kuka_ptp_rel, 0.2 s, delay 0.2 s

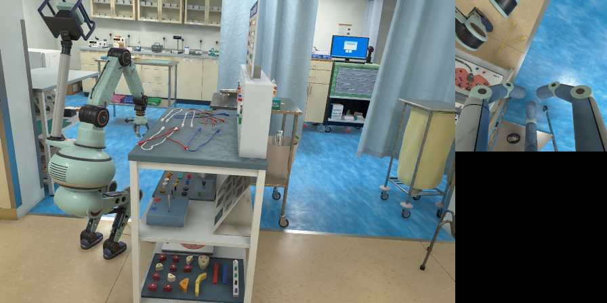R joints -4 16 120 -1 30 -16, 414 35 627, 0 1 -100, 93 36 1, 20, tips 0 -18 133, 16 9 132, -16 9 132. Torso joints 11. Base. Camera -1361 -1421 1336, 86 39 -33, 43 -90 7

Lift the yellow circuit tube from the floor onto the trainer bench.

PTP_REL {A1 -0.22, A2 8.51, A3 -1.05, A4 0.30, A5 -7.37, A6 0.87}
GRIP(20.6)
